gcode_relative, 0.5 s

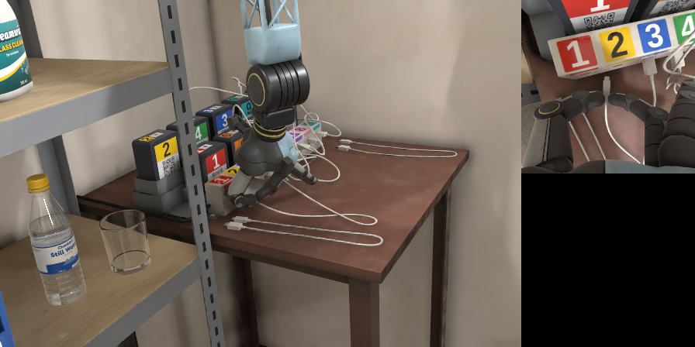R 668 -63 24, 35 -24 -91, -41 -91 8, 4, tips 0 -17 159, 30 121 160, 0 10 161, -30 126 156. Base. Camera 191 823 484, 43 -82 -37, -90 -43 -9

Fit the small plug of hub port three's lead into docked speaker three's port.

G91 G1 X-4.9 Y10.3 Z28.6 A11.7 B9.5 C9.0 S0.0
